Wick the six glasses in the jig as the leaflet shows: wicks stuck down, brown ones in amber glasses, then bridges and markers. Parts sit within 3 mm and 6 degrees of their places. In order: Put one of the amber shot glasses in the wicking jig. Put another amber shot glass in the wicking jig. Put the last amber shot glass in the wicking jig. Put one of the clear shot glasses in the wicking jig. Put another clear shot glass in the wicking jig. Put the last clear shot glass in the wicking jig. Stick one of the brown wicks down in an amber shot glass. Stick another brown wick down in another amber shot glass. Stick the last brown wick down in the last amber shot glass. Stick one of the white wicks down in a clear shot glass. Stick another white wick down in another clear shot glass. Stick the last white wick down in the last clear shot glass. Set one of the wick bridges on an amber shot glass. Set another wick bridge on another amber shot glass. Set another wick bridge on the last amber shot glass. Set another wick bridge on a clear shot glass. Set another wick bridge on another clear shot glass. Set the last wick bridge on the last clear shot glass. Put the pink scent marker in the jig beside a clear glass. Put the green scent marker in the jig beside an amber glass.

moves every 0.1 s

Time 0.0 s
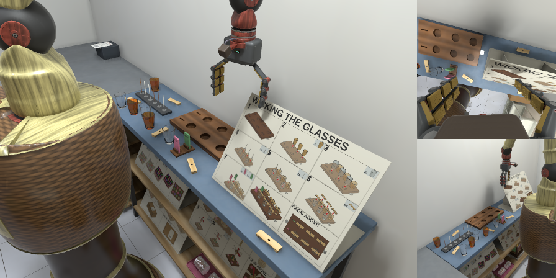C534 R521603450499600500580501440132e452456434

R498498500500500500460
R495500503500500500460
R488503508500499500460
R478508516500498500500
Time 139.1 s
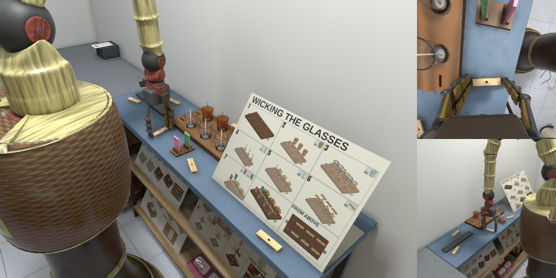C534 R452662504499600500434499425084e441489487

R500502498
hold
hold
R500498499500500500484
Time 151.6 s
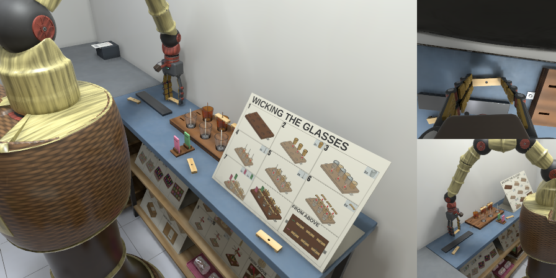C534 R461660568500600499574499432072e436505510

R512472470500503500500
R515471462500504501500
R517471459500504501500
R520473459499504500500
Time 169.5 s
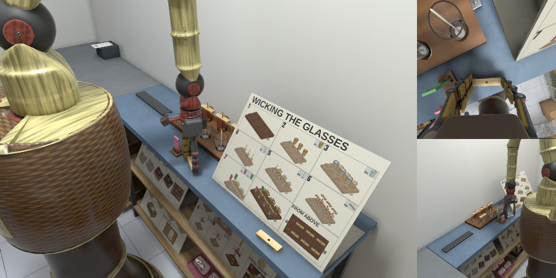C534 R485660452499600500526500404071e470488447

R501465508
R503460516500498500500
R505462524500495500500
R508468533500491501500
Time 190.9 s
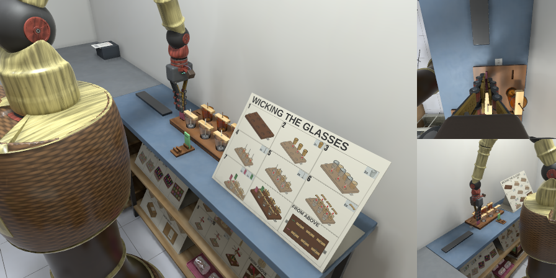C534 R472648523499600499579501561004e445483486

R500499499
R500500499
R500502499
R500502499
R500502499
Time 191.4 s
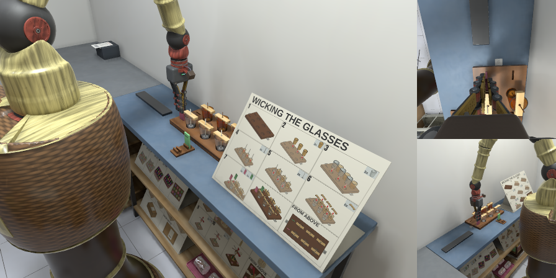C534 R472649523499600499579501561004e446484487

hold
hold
hold
R500502498
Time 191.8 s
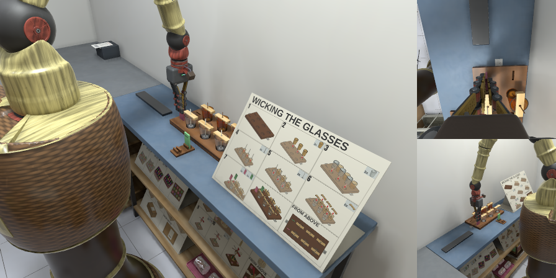C534 R472649523499600500579501561004e446485487

R500505498
R500505498
R500502499500500500510
R500500499500500500503
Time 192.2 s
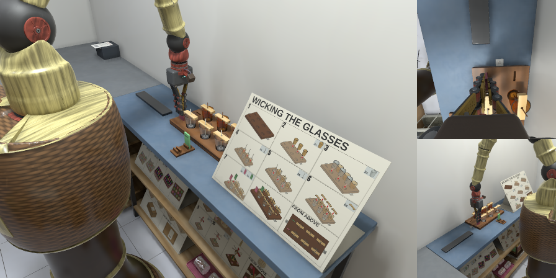C534 R472651523499600499579501561004e446486488

hold
hold
hold
hold
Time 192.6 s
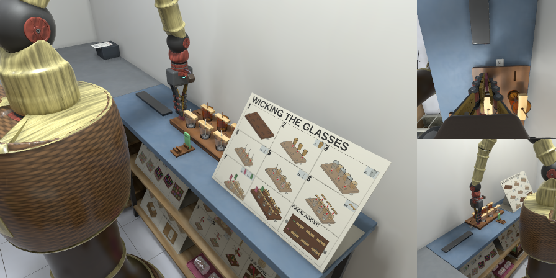C534 R472652523499600499579501561008e447487488

R500498499500500500514
hold
hold
hold
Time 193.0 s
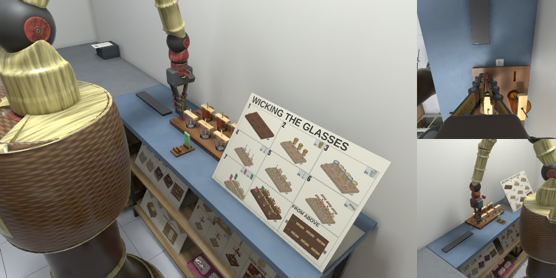C534 R472652523499600499579501561008e446486488

hold
hold
hold
hold
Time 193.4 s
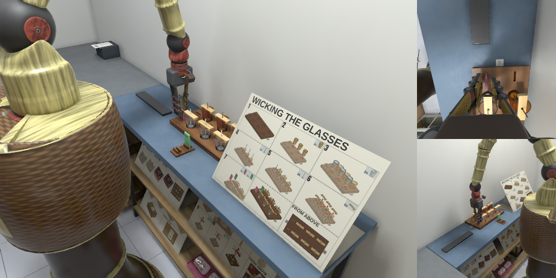C534 R472652523499600499579501561022e446486488

hold
hold
hold
R500488499
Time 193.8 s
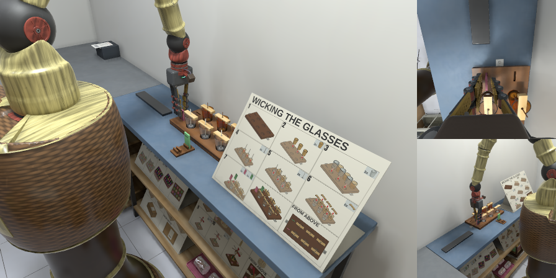C534 R472651523499600499579501561022e446486488

R500477498
R501463496
R501458490500500500496
R503464481
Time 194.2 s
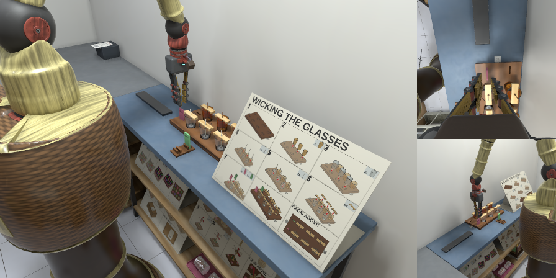C534 R473637521500600500579500561022e443476482

R505478470500501500500
R508492457
R510500448
R509503442499501501500
